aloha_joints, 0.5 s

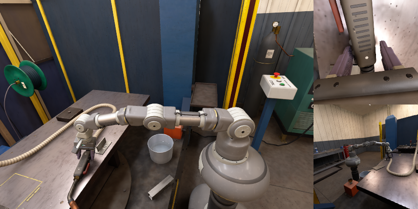R joints -17 77 -13 26 16 65 79, 754 195 321, 21 9 -97, 90 36 23, 59. Torso joints 87. Camera 179 644 983, 28 -81 -52, -95 -29 -6
[-0.304, 1.338, -0.231, 0.451, 0.275, 1.136, 1.381, 0.62, 0.087]

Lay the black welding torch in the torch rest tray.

[-0.302, 1.342, -0.228, 0.447, 0.276, 1.133, 1.376, 0.43, 0.087]
